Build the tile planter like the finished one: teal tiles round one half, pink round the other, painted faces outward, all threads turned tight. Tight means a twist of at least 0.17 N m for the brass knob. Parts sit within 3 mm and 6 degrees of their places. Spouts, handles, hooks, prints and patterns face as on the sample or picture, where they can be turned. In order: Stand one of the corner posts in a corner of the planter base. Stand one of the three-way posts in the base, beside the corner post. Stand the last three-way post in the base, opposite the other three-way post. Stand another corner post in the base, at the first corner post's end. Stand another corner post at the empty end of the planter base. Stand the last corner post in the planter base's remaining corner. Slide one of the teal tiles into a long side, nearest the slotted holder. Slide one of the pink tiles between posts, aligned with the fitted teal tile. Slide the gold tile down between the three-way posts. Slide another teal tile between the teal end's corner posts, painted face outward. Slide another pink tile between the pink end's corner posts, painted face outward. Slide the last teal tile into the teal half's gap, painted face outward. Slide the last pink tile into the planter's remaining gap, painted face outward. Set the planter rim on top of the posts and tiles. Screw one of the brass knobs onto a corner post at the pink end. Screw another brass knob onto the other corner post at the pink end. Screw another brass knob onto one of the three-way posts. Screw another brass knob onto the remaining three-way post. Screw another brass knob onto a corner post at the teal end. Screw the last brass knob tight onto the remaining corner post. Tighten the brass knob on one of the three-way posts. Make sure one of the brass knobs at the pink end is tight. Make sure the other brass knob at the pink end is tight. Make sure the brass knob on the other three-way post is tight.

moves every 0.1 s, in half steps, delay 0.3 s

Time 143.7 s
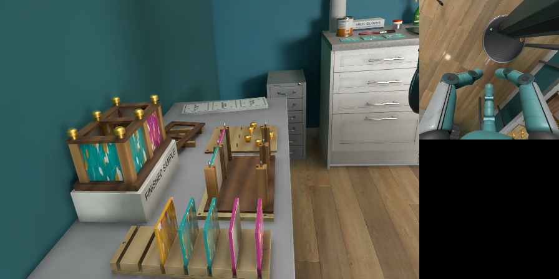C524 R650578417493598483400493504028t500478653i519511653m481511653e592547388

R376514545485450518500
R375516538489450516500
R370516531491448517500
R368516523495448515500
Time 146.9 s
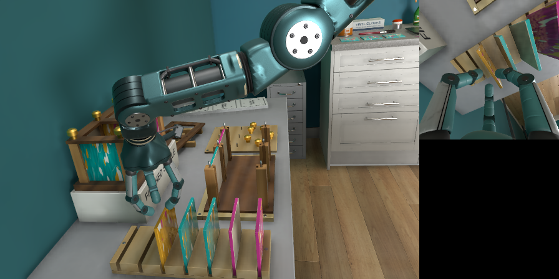C524 R462593395505600499533498406028t500478653i519511653m481511653e529517384

R500500500
hold
hold
R500496502496500501500
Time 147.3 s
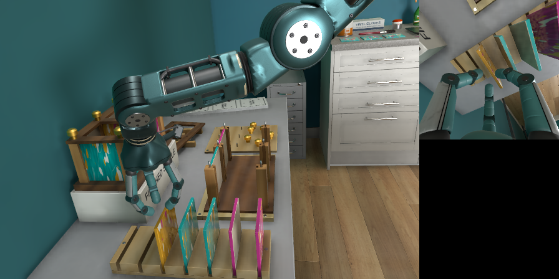C524 R462593395505600499533498406028t500478653i519511653m481511653e529517384

R497494504489500502500
R497496508479500504500
R496498509473500505500
R503502509477500504500
R505504505483500503500
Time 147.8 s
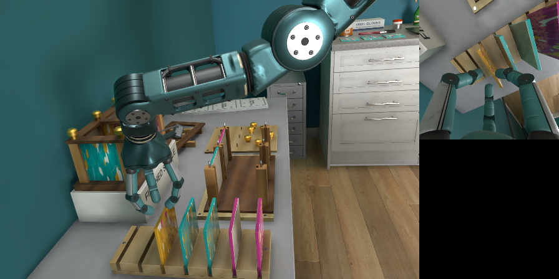C524 R462592395504600496533495406028t500478653i519511653m481511653e530518385

R504504501
R502502498
hold
hold
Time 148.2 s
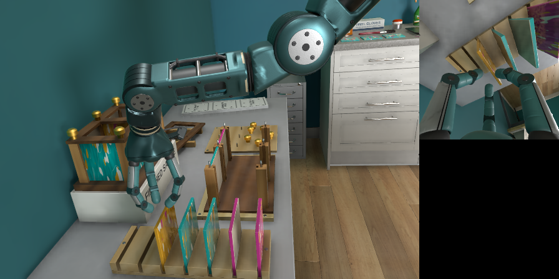C524 R462593396501598480534481408028t500478653i519511653m481511653e532521390

hold
R500508500498502500500
R502516498t500504500i497498500m503498500
R502526498t500506500i495497500m505497500
